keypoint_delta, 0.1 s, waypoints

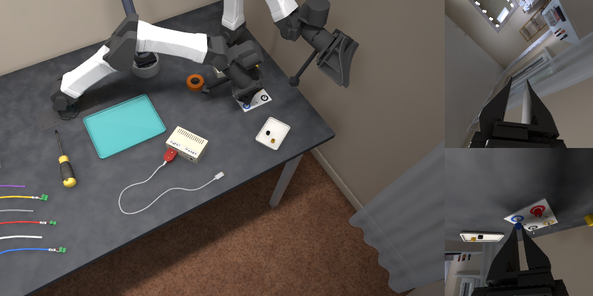R 114 919 703, 58 82 4, -8 1 100, 12. L 340 694 597, 44 -14 -89, 77 58 29, 26. Camera 1730, 3 87 49, 100 -4 0

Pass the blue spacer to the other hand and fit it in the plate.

R500508500499499510501499490 L500500500
